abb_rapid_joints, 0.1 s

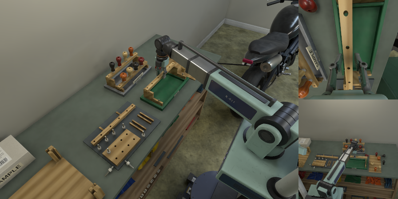R joints 17 92 101 101 0 -92 -107, 685 -192 971, 0 0 -100, -100 0 0, 35. Torso joints 685. Base. Camera 210 593 1732, 40 -55 -74, -81 -58 -1
MoveAbsJ [16.8,92.0,101.2,101.3,-0.1,-91.8,-106.8], vmax, fine, tool0;
g_MoveTo 35.4;
Set_torso [685.0];
Set_base [0.0,0.0,0.0];

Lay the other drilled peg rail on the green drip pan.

MoveAbsJ [14.4,95.0,99.8,99.8,-0.2,-94.7,-104.4], vmax, fine, tool0;
Set_base [-0.3,0.0,0.0];
